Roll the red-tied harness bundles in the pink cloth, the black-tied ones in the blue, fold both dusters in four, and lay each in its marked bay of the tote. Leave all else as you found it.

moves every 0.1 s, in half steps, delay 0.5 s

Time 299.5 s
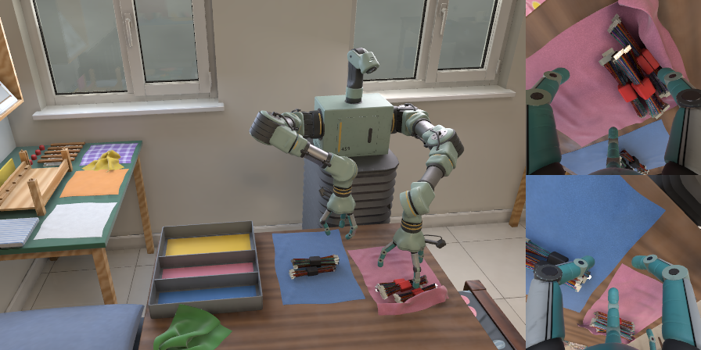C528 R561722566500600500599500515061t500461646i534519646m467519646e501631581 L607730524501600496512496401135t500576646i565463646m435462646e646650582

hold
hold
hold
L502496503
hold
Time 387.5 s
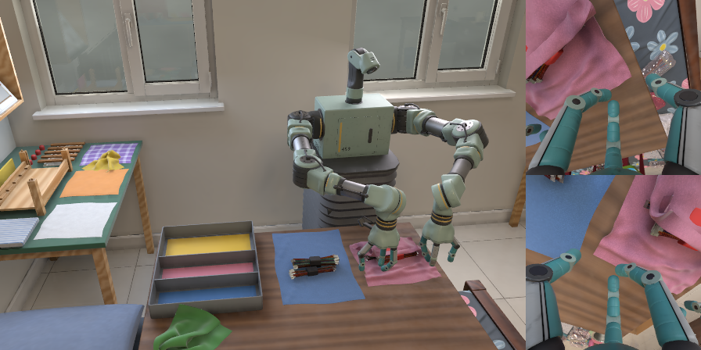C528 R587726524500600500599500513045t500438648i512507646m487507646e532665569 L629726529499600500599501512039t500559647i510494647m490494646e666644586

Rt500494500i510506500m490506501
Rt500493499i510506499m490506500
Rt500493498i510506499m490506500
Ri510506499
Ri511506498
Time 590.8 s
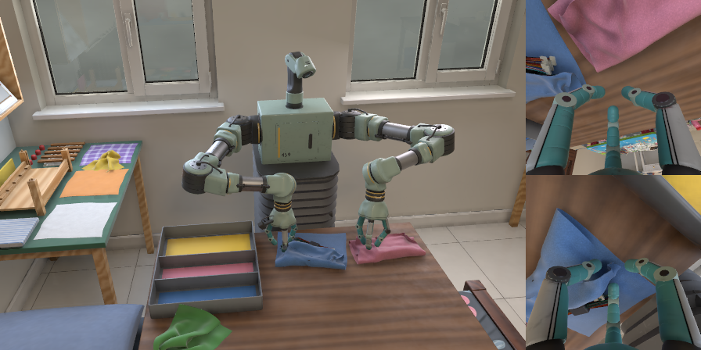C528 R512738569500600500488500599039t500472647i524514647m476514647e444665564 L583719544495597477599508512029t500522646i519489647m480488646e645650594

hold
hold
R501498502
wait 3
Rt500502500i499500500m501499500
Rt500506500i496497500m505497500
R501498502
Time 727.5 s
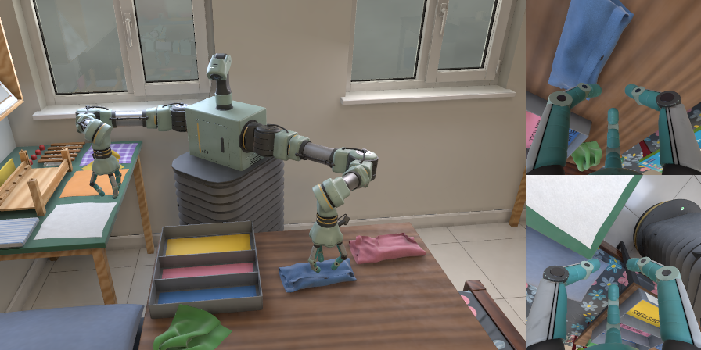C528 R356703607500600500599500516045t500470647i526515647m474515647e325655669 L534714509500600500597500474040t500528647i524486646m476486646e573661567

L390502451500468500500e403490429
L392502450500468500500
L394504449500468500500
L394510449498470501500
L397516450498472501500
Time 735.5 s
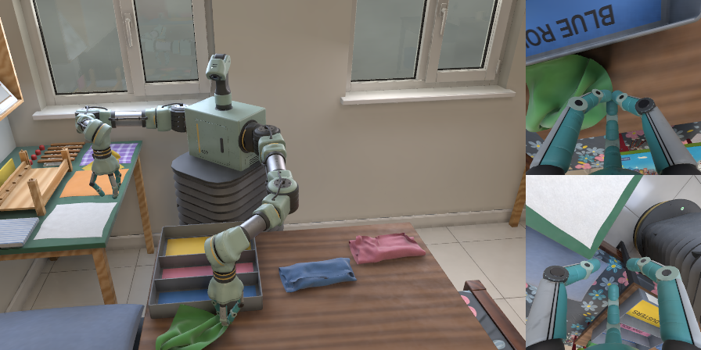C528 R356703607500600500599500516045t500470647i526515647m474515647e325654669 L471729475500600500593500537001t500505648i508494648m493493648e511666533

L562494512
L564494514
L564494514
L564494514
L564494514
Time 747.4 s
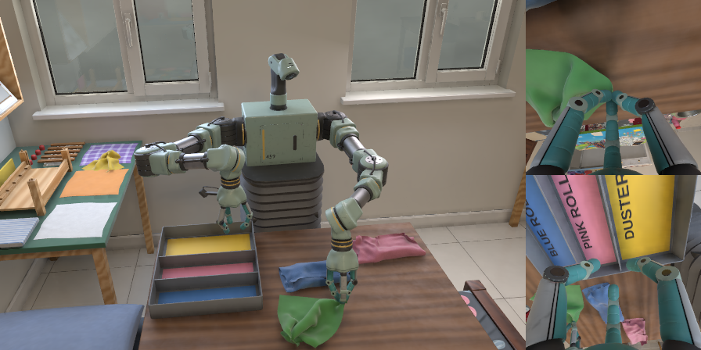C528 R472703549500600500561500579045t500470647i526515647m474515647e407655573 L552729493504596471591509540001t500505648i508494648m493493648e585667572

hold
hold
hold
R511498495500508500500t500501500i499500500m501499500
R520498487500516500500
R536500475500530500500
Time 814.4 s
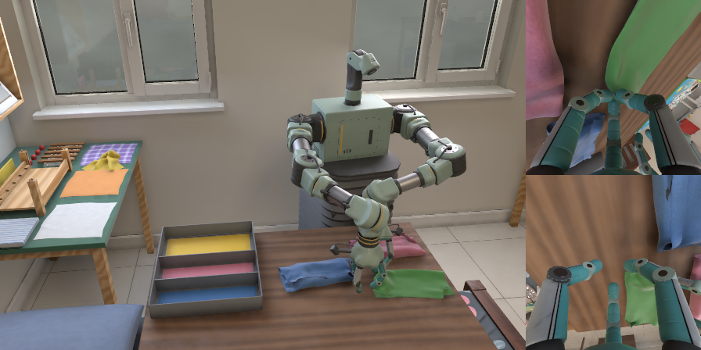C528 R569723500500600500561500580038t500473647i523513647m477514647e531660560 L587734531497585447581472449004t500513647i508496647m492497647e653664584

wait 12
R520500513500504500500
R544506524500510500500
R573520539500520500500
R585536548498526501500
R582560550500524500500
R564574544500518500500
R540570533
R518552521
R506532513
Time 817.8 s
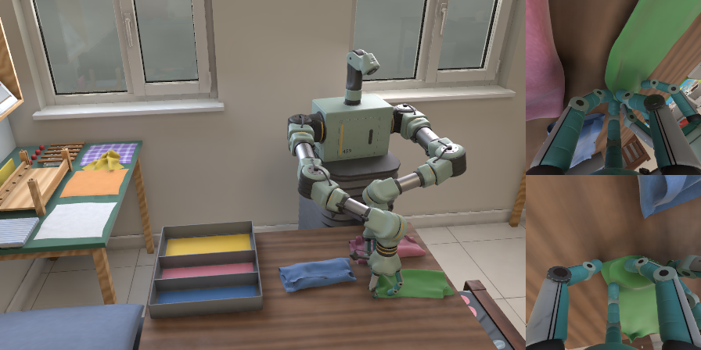C528 R585739510500600500572499569037t500474647i523513647m477513646e537670561 L587734531497585447581472449004t500513647i508495647m492497647e653665584

Rt500505500i496497500m504498500
Rt500505500i496497500m504498500
Rt500505500i496497500m504498500
R498504501t500505500i500500499m504498500
Rt500506500m504498500
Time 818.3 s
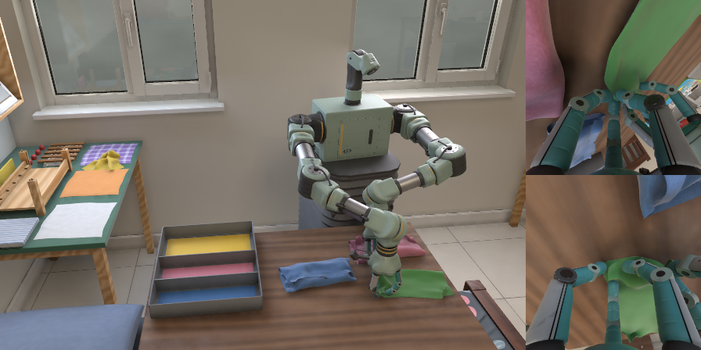C528 R585739511500600501572499569024t500482647i519511647m483510646e537670561 L587734531497585447581472449004t500513647i508495647m492497647e653665584

Rt500506500i501500500m504498500
Rt500506499m504497500
Rt500507499i501500500m500499500
Rt500507497i494496498m506495497
Rt500515491i482489491m518488489
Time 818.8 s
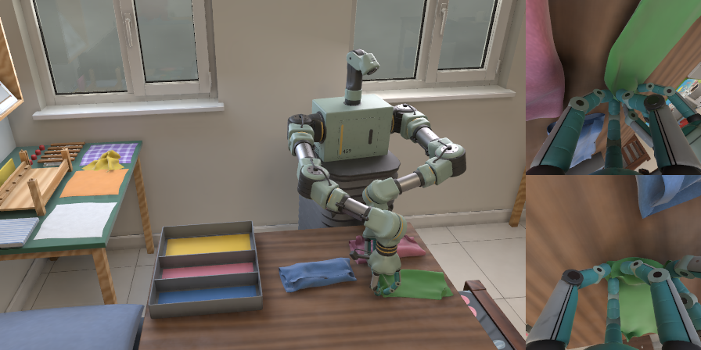C528 R585739511500600500572500569015t500489647i518511646m487508647e536670561 L587735531497585447581472449004t500513647i508495647m492497647e653665584

Rt500523484i472483482m527483479
Rt500523484i473483481m528482477
hold
hold
hold
hold
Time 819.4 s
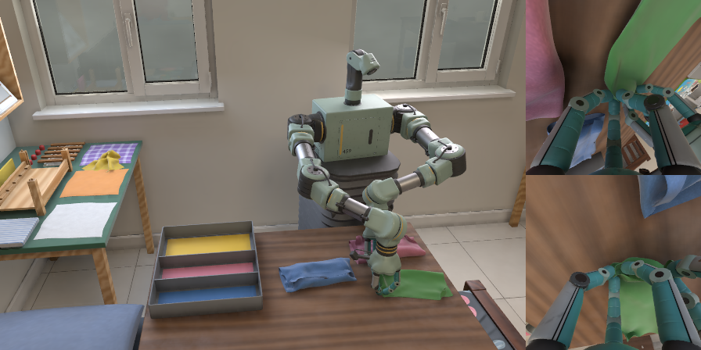C528 R585739510500600500572500569006t500495646i514510645m491507646e536670561 L587734531497585447581472449004t500513647i507495647m492497647e653665584

R500498504 L504494502
R503492505 L507490503
R508482505 L509482503
R512472504i476488484 L511478502
R517464504 L512474504
R518460505 L514472503
R519460507 L515472502m517508489
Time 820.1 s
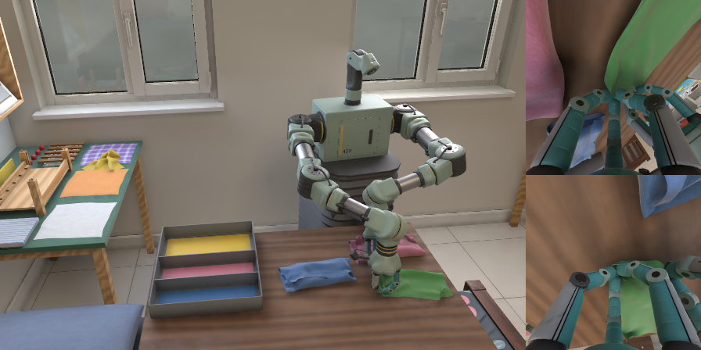C528 R585739511500600500572500569004t500496646i513506643m491507646e536670561 L587734531497585447581472449004t500513647i507495647m492498647e653664584

R518462505 L515472502
R515466505 L513476501
R512472504 L509482503
L507488503
hold
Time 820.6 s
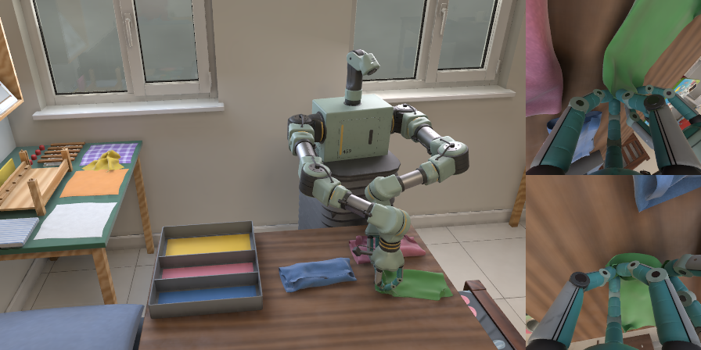C528 R588733511500600500572500569004t500496646i513506643m491507646e538666561 L590730531496585447581472449004t500513647i507495647m492498647e656661585

hold
hold
hold
hold
hold
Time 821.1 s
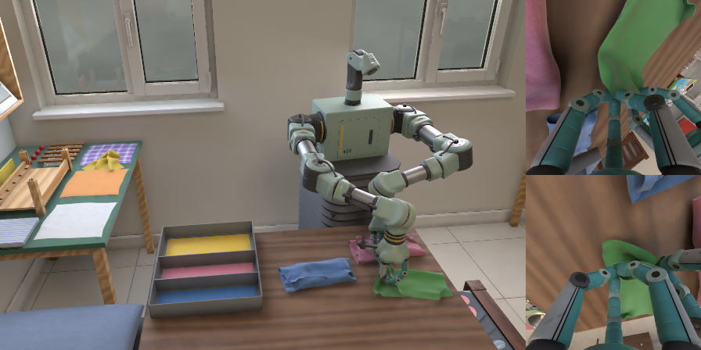C528 R590729511500600500572500569004t500496646i513506643m491507646e540663561 L592727531496585447581472449004t500513647i507495647m492498647e658659585

L500498500
hold
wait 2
R496502505 L497500502
R492508505 L496504500
R484516505 L491510501
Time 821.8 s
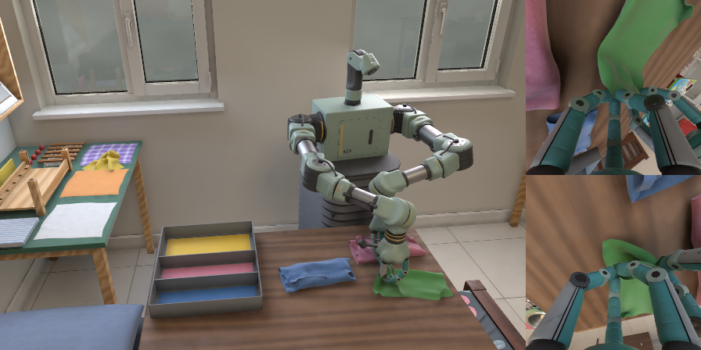C528 R590729511500600500572500569004t500496646i513506643m491507646e540663561 L592727531497585447581472449004t500513647i507495647m492498647e658659585

R479522504 L488516500
R476526503 L486520500
R476528503 L486520500
R479524504 L489518498
R483520504 L492512498
R489510505
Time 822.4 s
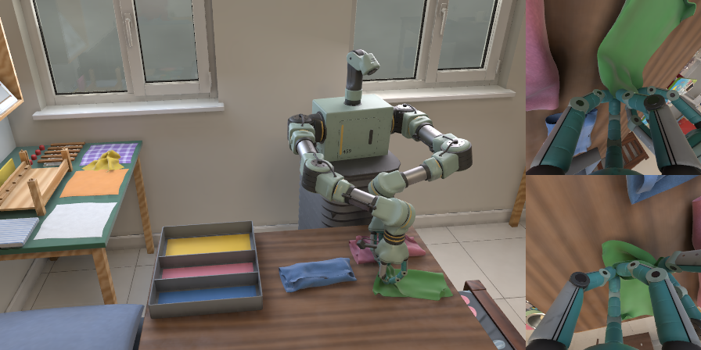C528 R589730511500600500572500569004t500496646i513506643m491507646e538665561 L591728531497585447581472449004t500513647i507495647m492498647e657660585

L497502502
hold
hold
hold
hold
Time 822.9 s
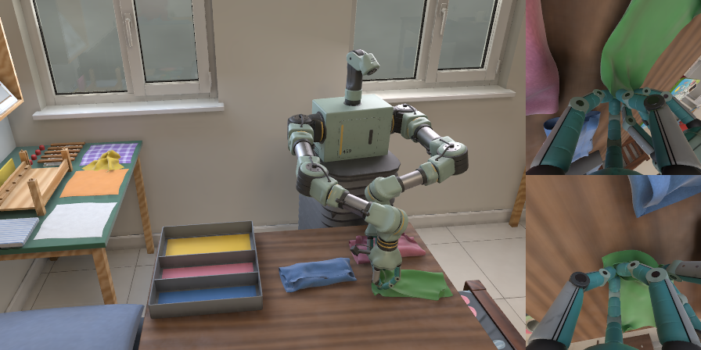C528 R585736511500600500572500569004t500496646i513506643m491507646e534668561 L588732530497585447581472449004t500513647i507495647m492498647e654663584

Rm526483478
Rt500512491i484492490m518488486
R501496502t500491498i499501499m499498497
Rt500479501i510508503m485506501
Rt500478501i512510503m483509501
R499496503t500481502i513509504m484510503
Rt500492500i506504501m492505501
Rt500498500m498502500
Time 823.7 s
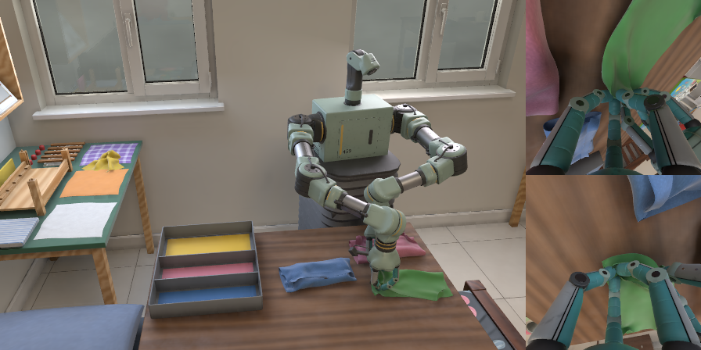C528 R585736512500600500572500569005t500493645i514505643m491506645e534668561 L588733530497585447581472449004t500513647i507495647m492498647e654664584

hold
R499496503m501500500
R499494503
hold
R501492502
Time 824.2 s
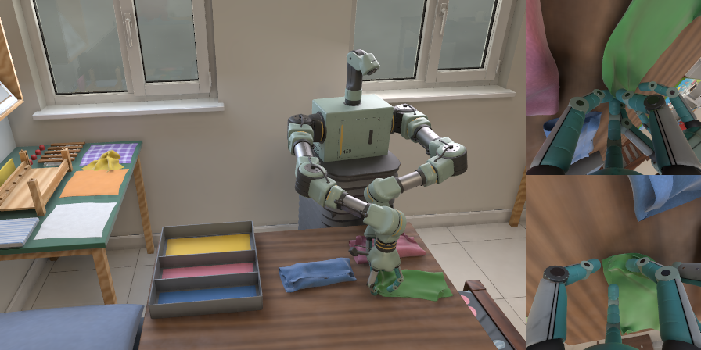C528 R584736511500600500572500569042t500471646i525515646m475515646e534668561 L588733530497585447581472449004t500513647i507495647m492498647e654664584

R501494502
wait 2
R499486503500492500500
R499476503500484500500
R499472503500472500500
R501476502500462500500
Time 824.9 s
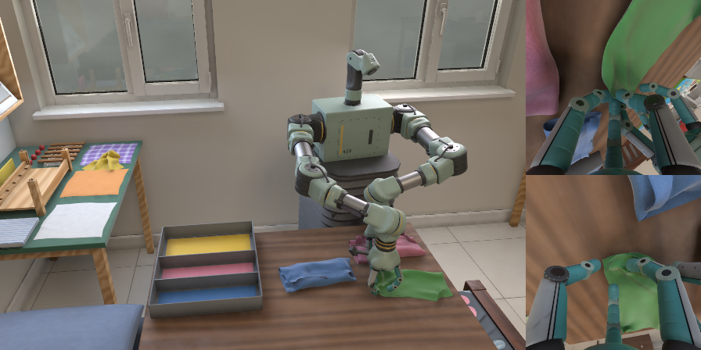C528 R584735511500600500572500569042t500471646i525515646m475515646e534667561 L588733530497585447581472449004t500513647i507495647m492498647e654664584

R501486502500456500500
R501492502500452500500
R500494504500450500500
R500496504500450500500
R500496504500450500500
R500496504500450500500
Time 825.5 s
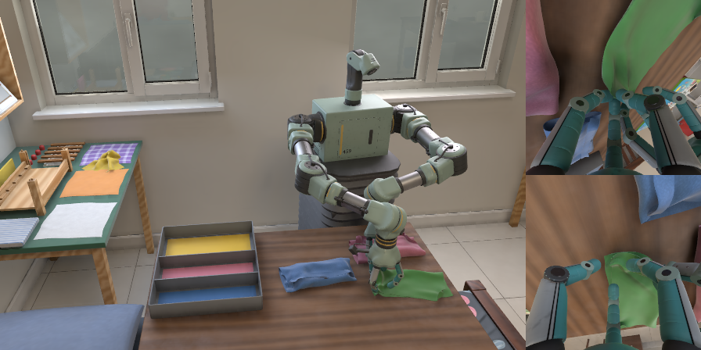C528 R584732511500600500561500579042t500471646i525515646m475515646e534665560 L588732530497585447581472449004t500513647i507495647m492498647e654664584

R502496503500450500500
R502496503500450500500
R502498503500450500500
R500498504500452500500
R500498504498458501500
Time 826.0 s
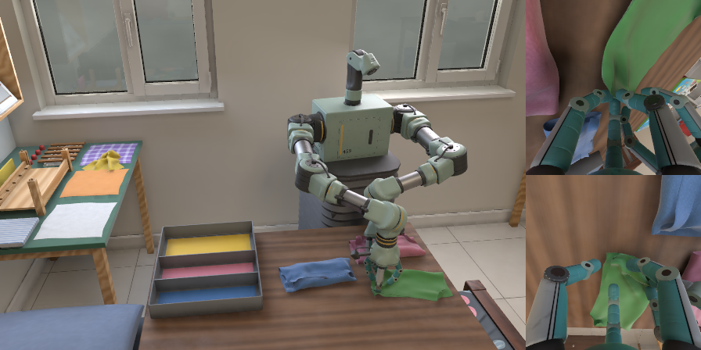C528 R584732511500600500529500596042t500471646i525515646m475515646e534663560 L588733530497585447581472449004t500513647i507495647m492498647e654664584

R500496504498468501500
R500496504500480500500
R499496503500490500500
hold
hold
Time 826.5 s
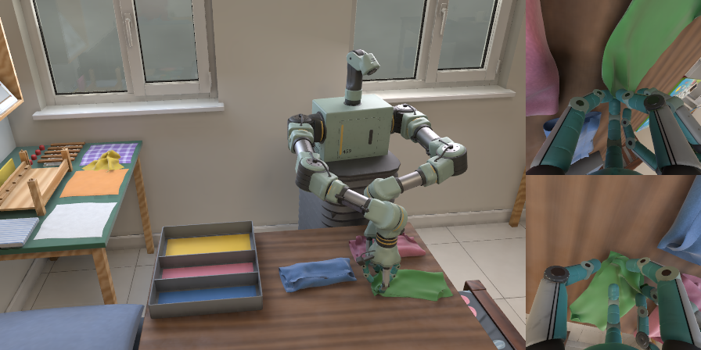C528 R585732511500600500497500600042t500471646i525515646m475515646e535663560 L588733530497585447581472449004t500513647i507495647m492498647e654664584

hold
hold
R501514509
R501530513
R501540513
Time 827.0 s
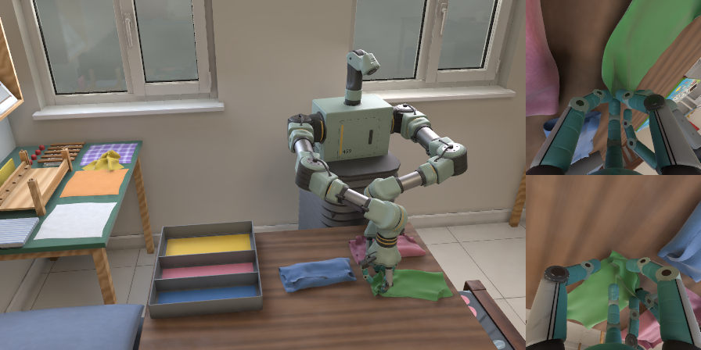C528 R585732511500600500488500599042t500471646i525515646m475515646e535662560 L588733530497585447581472449004t500513647i507495647m492498647e654664584

R501538509
R502528506
R500520504
hold
R500504504
hold
R499502503m499500501
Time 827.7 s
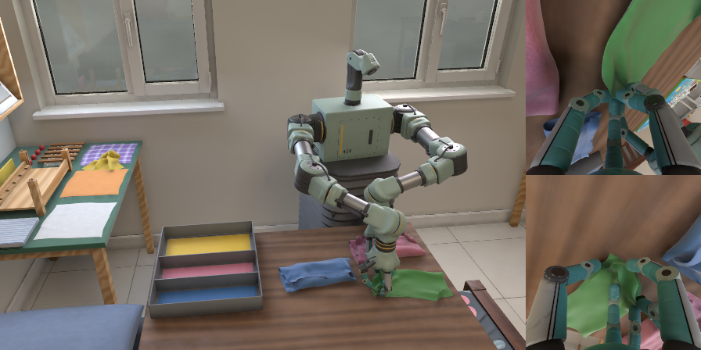C528 R585739513500600500488500599042t500471646i525515646m475515646e534666561 L588733530497585447581472449004t500513647i507495647m492498647e654664584

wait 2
Rt500504500i496498500m503498501
hold
Rt500504500
Rt500504500i496498500m504497500
Rt500504500i496498500m504497500
Rt500504500i496498500
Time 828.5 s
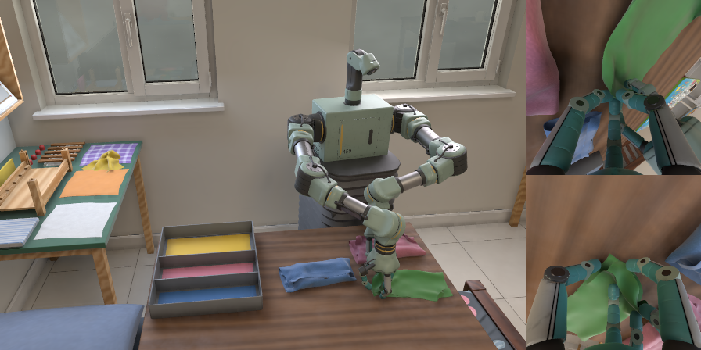C528 R585739513500600500488500599042t500471646i525515646m476514646e534667561 L588732530497585447581472449004t500513647i507495647m492498647e654664584

Rt500504500i496498500m503498500
Rt500504500i496497500m503498500
Rt500504500i496497500
Rt500505500i496497500m503498501
Rt500505500i496497500
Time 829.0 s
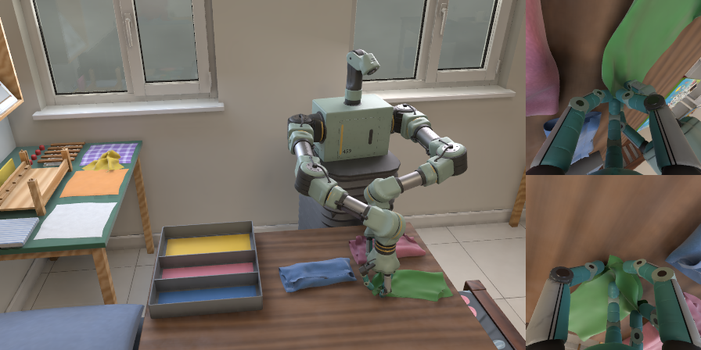C528 R585739513500600500488500599028t500478646i519512646m481511646e534667561 L588733530497585447581472449004t500513647i507495647m492498647e654664584

Rt500505500i496498500m503498501
Rt500505500i496497500m504498500
Rt500505500i495497500m504498500
Rt500505500i495497500m504498500
Rt500505499i494497499m502499500
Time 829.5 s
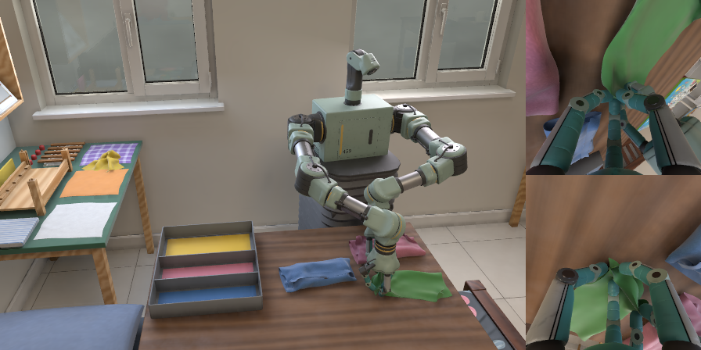C528 R585739513500600500488500599019t500483647i515509647m484510646e534667561 L588732530497585447581472449004t500513647i507495647m492498647e654664584

Rt500506500i494497499m499500500
Ri494497499
Rt500507499i498499499
Rt500511494i486492492m513493494
Rt500520488i475485482m524486486
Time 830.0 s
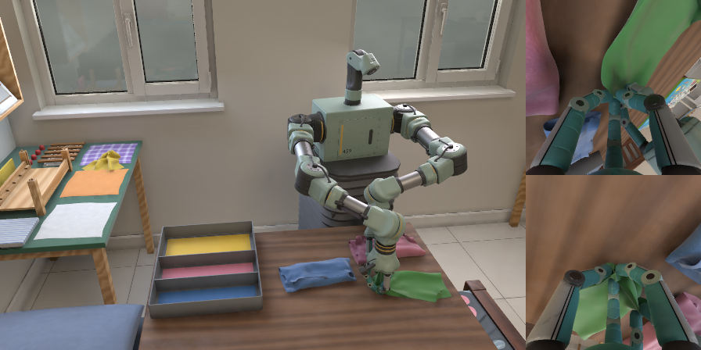C528 R585739513500600500488500599009t500490647i510505648m487508647e534667561 L588732530496585447581472449004t500513647i507495647m492498647e654664584

Rt500526481i467480472m531482477
Rt500525482
Ri468480473m527485479
hold
hold
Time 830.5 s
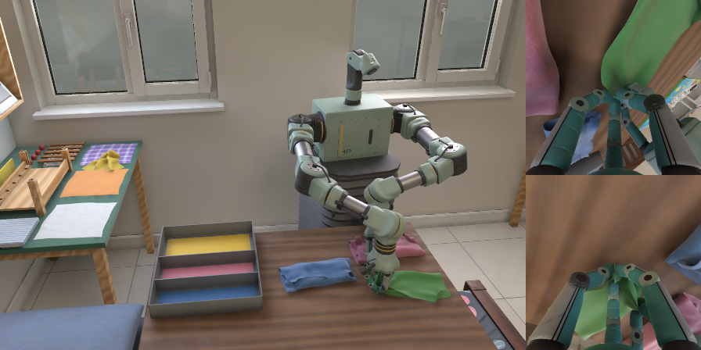C528 R585739513500600500488500599004t500493648i509506648m489506645e534667561 L588733530497585447581472449004t500513647i507495647m492498647e654664584

R502498503 L502496503
R504492502500502500500 L504492502
R507484503500504500500 L507488503
R508474502500506500500 L508484505
R511466502500506500500 L509482506
R514464503500506500500 L509482506
R513464501500506500500 L509482506
R513464501500506500500 L508482505
R510468501500506500500 L508484505
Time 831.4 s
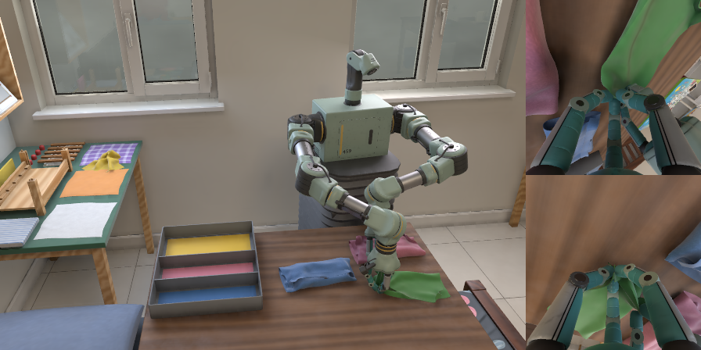C528 R585738513500600500489500599003t500493647i508506647m490505645e535666561 L589732530497585447581472449004t500513647i507495647m492498647e655663584

R508476502 L507486503
R507484503
L502494503
hold
hold
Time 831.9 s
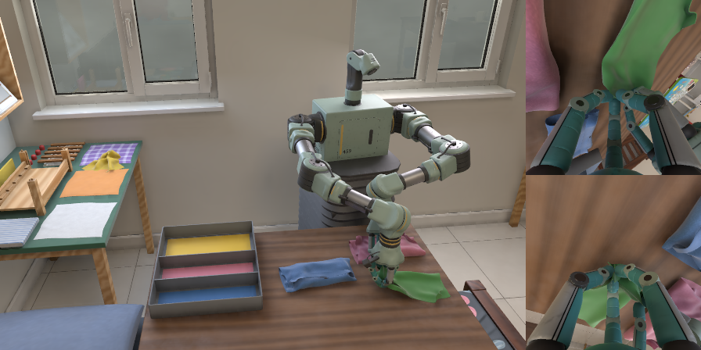C528 R588731512500600500494500600003t500493647i508506647m490505645e537662561 L590728531496585447581472449004t500513647i507495647m492498647e656661585

hold
hold
R499496503
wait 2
R501492502498502501500 L504492502
R506484501 L507488503
R514476500500504500500 L512478504
R521468499500504500500 L517474504497500499500
R525466498 L521470503
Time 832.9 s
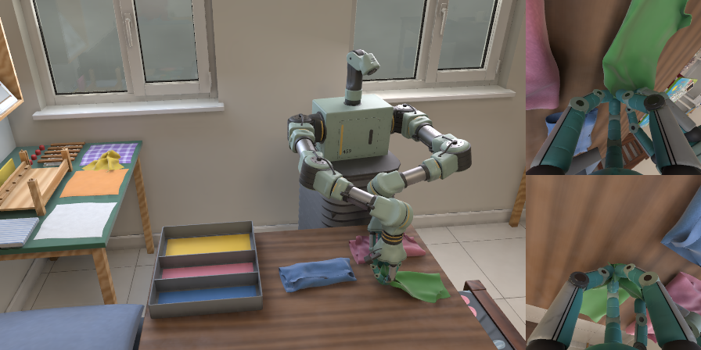C528 R589730512500600500494500600003t500493647i508506647m490505645e538661561 L591728531497585447581472449004t500513647i507495647m492498647e657660585

R525466498500504500500 L524470501
R528468499500504500500 L525472503
R528472499499506498500 L525476503
R529476498 L527480502
R529482498497506499500 L530484502498500501500
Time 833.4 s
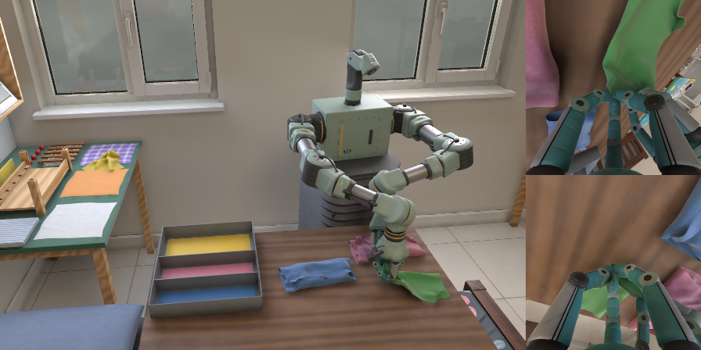C528 R592726512500600500496500600003t500493647i508506647m490505645e541659561 L593724531497584446581471449004t500513647i507495647m492498647e659658585

R532486498496504498500 L530488502497500499500
R534488497495504496500 L533490503
R534490497496504493500 L536492501494498499500
R536490496496504493500 L536492501
R536492496496504493500 L538494500
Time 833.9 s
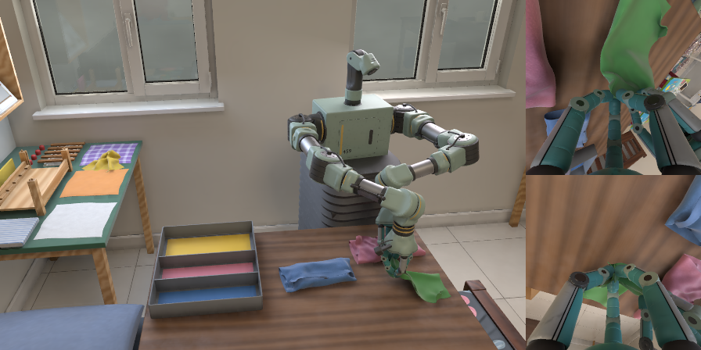C528 R597721511500600500499500600003t500493647i508506647m490505645e547657562 L598720531497584446581471449004t500513647i507495647m492498647e664655587

R538494497494504494500 L539494498497500499500
R538494497494504494500 L541496497496500500500
R538496497494504494500 L541496497494500499500
R534496497 L535498499
R526498500497504495500 L528498499
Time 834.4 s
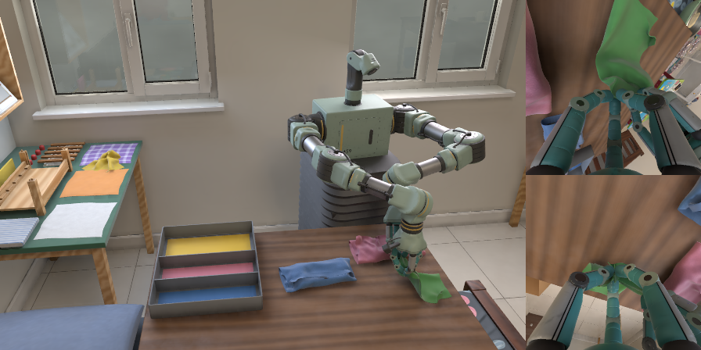C528 R604720510504600498502502600003t500493647i508506647m490505645e552657563 L604719530497582444581469451004t500513647i507496647m492499647e670655589

R517498501498502497500 L517498501
hold
hold
hold
hold
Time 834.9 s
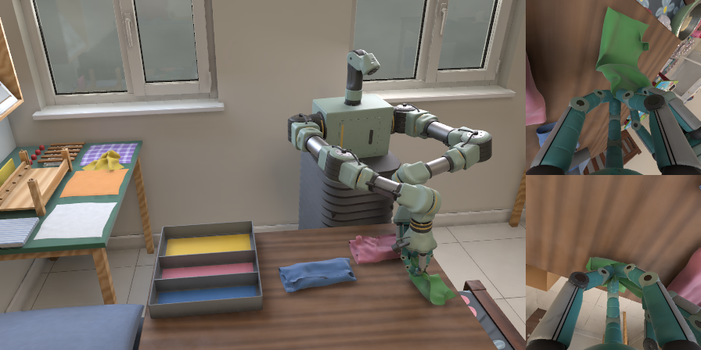C528 R612719509507600495505505600003t500493647i508506647m490505645e559658564 L612719529497581441581467452004t500513647i507496647m492499647e676655591

R498502504 L502504503498500501500
R499506503498500501500 L504508502
R503514501497500502500 L508516502495498503500
R507520500494500502500 L512520500495498503500e512522504
R512522500492500503500 L514524500493498504500e516522506
R514520500492500503500 L518522498492500505500e520524509
R516518499491500501500 L519520500492500505500e526530512
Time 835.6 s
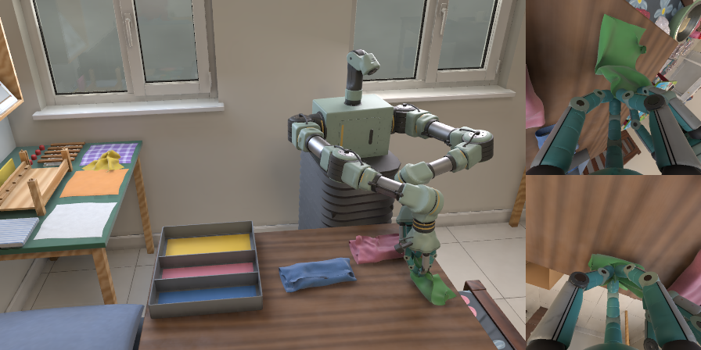C528 R613720509508600494505505600003t500493647i508506647m490505645e560658565 L613719529497581441581467452004t500513647i507496647m492499647e677656592

R519516500488500500500 L523518499491498508500e526532512
R522512500488500500500e512508504 L525514498491498508500e531532516
R524512501488502500500 L526514500491498508500
R526510500488502500500 L528512499491498508500
R529506501488502500500e537522514 L531508499491498508500e524524515
